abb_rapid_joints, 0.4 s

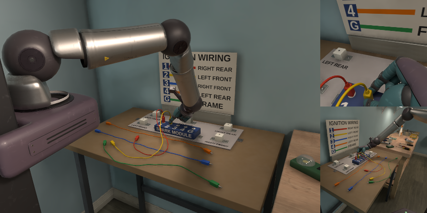R joints 39 87 31 64 55 28 -73, 683 -55 57, 3 67 -74, 100 -3 2, 2, tips 16 33 124, 16 55 126, 6 45 62, -11 43 56, -22 42 51. Torso joints 882. Base. Camera -294 -489 503, 84 43 -33, 44 -90 -5
MoveAbsJ [39.1,87.3,30.6,64.2,54.6,28.3,-73.3], vmax, fine, tool0;
g_MoveTo 1.9;
Set_thumb [15.7,33.1,123.7];
Set_index [16.4,54.9,126.0];
Set_middle [6.5,45.0,62.0];
Set_ring [-10.6,43.0,55.7];
Set_little [-21.9,41.9,50.9];
Set_torso [881.8];
Set_base [0.0,0.0,0.0];

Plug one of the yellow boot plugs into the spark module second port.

MoveAbsJ [39.0,87.2,30.4,64.2,54.5,28.5,-73.1], vmax, fine, tool0;
g_MoveTo 12.5;
Set_thumb [15.6,21.4,123.5];
Set_index [15.3,67.9,125.0];
Set_middle [6.4,44.5,64.5];
Set_ring [-10.7,42.1,57.5];
Set_little [-21.7,40.9,52.9];
Set_base [0.0,-0.1,0.0];
